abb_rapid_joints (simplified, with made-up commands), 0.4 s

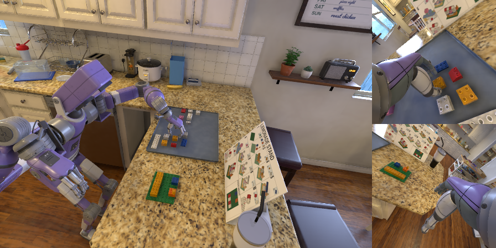R joints 138 80 -50 119 -84 108 -142, 382 -334 245, 0 0 -100, 100 0 0, 96, tips 15 -12 123, 21 106 124, 4 106 125, -13 107 122. L joints 126 64 -85 114 63 -80 63, 552 261 43, -1 0 -100, -98 -19 1, 40, tips 16 -19 124, 24 -74 125, 6 -74 126, -10 -40 66. Torso joints 340. Base. Camera 811 -610 782, -18 79 -58, 96 27 8
T_ROB_R: MoveAbsJ [138.3,80.4,-50.4,119.1,-83.9,108.0,-141.5], v10, fine, tool0;
T_ROB_R: g_MoveTo 96.0;
T_ROB_R: Set_thumb [14.9,-12.1,123.1];
T_ROB_R: Set_index [21.1,105.7,124.2];
T_ROB_R: Set_middle [4.0,106.3,125.3];
T_ROB_R: Set_ring [-12.5,106.7,121.6];
T_ROB_L: MoveAbsJ [126.2,63.7,-84.9,114.2,62.8,-79.6,62.9], v10, fine, tool0;
T_ROB_L: g_MoveTo 39.7;
T_ROB_L: Set_thumb [15.5,-19.4,124.3];
T_ROB_L: Set_index [23.6,-74.2,125.4];
T_ROB_L: Set_middle [6.1,-74.0,125.5];
T_ROB_L: Set_ring [-9.8,-40.1,66.0];
Set_torso [340.1];
Set_base [0.0,0.0,0.0];

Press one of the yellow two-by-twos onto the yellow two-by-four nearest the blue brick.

T_ROB_R: MoveAbsJ [138.3,80.3,-50.3,119.0,-83.8,108.1,-141.5], v10, fine, tool0;
T_ROB_L: MoveAbsJ [124.7,63.8,-86.4,114.5,60.6,-77.5,64.3], v50, fine, tool0;
T_ROB_L: g_MoveTo 39.4;
T_ROB_L: Set_thumb [15.4,-19.6,124.3];
T_ROB_L: Set_index [23.6,-73.7,125.3];
T_ROB_L: Set_middle [6.0,-73.9,125.5];
T_ROB_L: Set_ring [-9.9,-40.2,65.8];
Set_base [0.1,-0.1,0.0];
